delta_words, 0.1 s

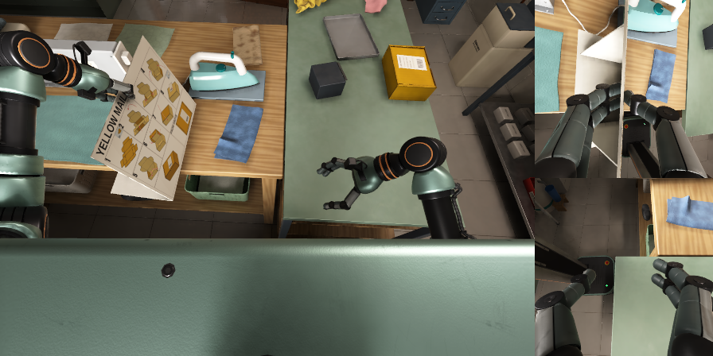R 159 591 233, -64 77 -1, -1 0 100, 79, tips 0 -49 145, 12 48 147, -12 48 147. L -380 499 468, 24 88 41, 97 -24 -6, 0, tips 0 6 144, 12 -8 145, -12 -8 146. Base. Head 0 66. Camera 1627, 0 91 41, 100 0 0

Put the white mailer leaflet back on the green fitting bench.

R right 0 open 1t500499500i500500500m500500500 L right 7 up 26 tipleft 1t500475482i500522489m500522487 B500500500 E501500
